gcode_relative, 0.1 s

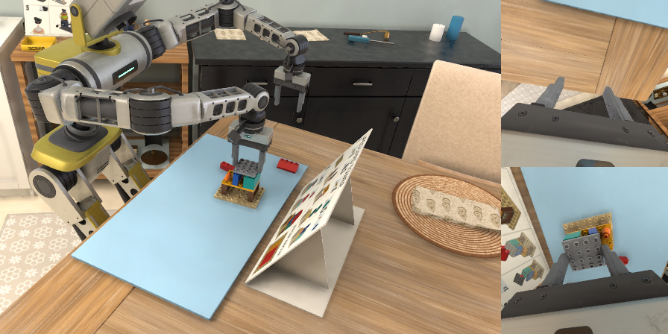R 486 3 118, 0 0 -100, -100 -4 0, 63. L 487 383 131, 0 0 -100, -99 13 0, 73. Base. Camera 796 -969 835, -24 78 -58, 93 35 8

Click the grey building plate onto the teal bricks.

T1 G91 G1 X-0.9 Y1.0 Z0.0 A0.0 B0.0 C0.0 S52.7
